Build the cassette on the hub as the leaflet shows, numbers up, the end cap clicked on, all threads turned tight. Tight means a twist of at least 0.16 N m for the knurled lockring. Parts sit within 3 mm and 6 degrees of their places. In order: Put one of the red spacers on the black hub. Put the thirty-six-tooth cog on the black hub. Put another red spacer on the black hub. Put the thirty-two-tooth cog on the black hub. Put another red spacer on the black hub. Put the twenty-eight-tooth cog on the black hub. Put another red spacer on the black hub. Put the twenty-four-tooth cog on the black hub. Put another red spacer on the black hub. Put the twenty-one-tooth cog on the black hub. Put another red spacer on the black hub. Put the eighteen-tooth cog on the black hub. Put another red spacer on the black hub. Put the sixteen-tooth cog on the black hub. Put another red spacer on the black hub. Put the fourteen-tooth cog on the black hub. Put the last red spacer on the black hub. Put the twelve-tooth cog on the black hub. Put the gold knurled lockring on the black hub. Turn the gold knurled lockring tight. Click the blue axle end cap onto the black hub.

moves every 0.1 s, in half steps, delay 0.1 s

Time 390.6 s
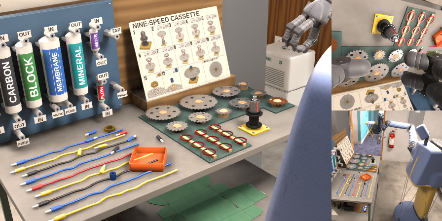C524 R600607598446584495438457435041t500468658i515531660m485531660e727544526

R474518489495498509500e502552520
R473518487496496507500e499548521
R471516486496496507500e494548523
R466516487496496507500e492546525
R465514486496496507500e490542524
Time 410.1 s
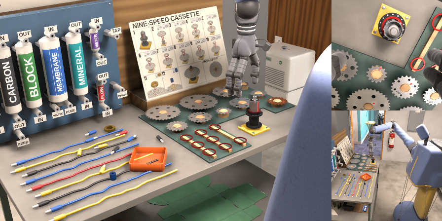C524 R559635603500600499438499421126t500425677i515573678m485573678e662535577

R431514581502492501500t500494500i500506500m500506500e410486523
R434528579502492501500t500498500e410496523
R433536577502490501500e410504523
R436542572502490501500e413512522
R439546570504492501500e413520522
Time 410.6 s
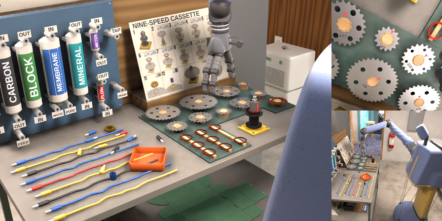C524 R541640624501600498445499417152t500412677i515587678m485587678e638530583

R442550567503494503500e418526519
R448550561503494503500e424532519
R458546549504494501500e443550521
R469540536504496501500e458554520
R483534520
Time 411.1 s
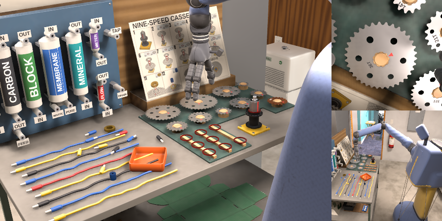C524 R526652641501600499450499413152t500411677i515587678m485587678e616536587

R491522508
R497510501
hold
hold
hold
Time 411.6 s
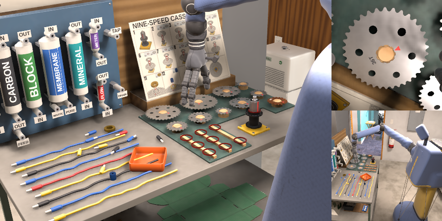C524 R523658645500600500451500413152t500411677i515587678m485587678e613541589

R501508496
R503520497
R503532497
R503536497
R501528496
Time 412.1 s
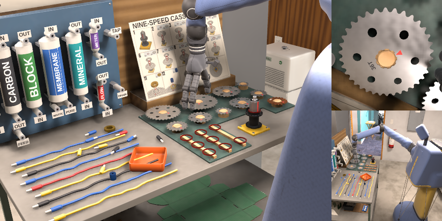C524 R524664645500600500451500413152t500411677i515587678m485587678e613543590

R499516497
R499506497e496518505
Re498520506
hold
hold
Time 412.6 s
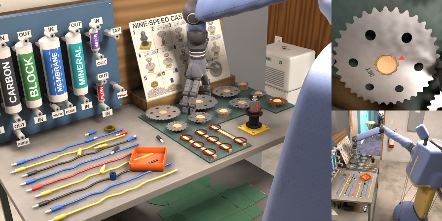C524 R524667645500600500451500413152t500411677i515587678m485587678e614547591

Rt500504500i500496500m500496500
Rt500510500i500492500m500492500
Rt500507502i500495501m500495501
Rt500514504i500491503m500490503
Rt500523506i500483505m500483505
Rt500526505i500480505m500480505
Rt500527504i500479504m500479504
hold
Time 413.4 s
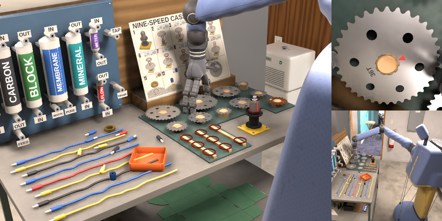C524 R524667645500600500451500413141t500417678i515581679m485581679e614548591

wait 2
R501492496
R501482496
R506464494
R514446490500498500500
R521434482500494500500
R524432472500490500500e528470490
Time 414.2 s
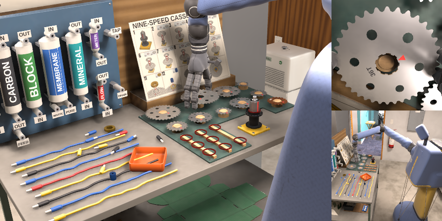C524 R526660644500600500452500412141t500417678i515581679m485581679e617545590

R533436456500486500500e544468487
R545438441500482500500e559472486
R555446430499478497500e570482485
R559452425499476497500e575488485
R561460423498474499500e577496483
